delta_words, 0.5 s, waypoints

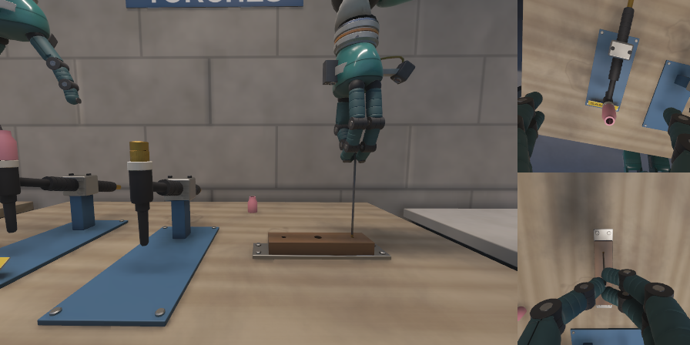R 144 -3 316, 1 100 0, 3 0 -100, 0, tips 0 -7 145, 12 6 147, -12 4 146. L -385 -98 339, 0 100 0, 99 0 16, 126, tips 0 75 145, 12 -74 147, -12 -74 147. Base. Camera 160, 0 9 100, 100 0 0

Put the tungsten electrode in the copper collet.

R left 23 up 93 near 7t500502499i500498499m500499500 L right 0
